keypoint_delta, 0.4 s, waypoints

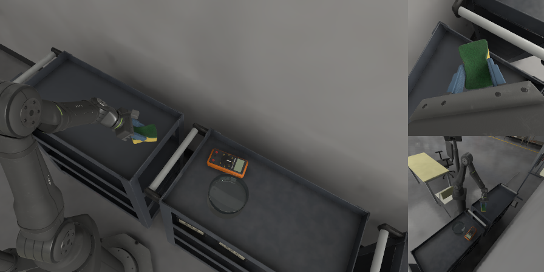R -185 983 607, 57 81 15, 25 1 -97, 49. Camera 1102, 5 85 52, 100 -6 0

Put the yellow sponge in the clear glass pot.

R586482457507508471482507476
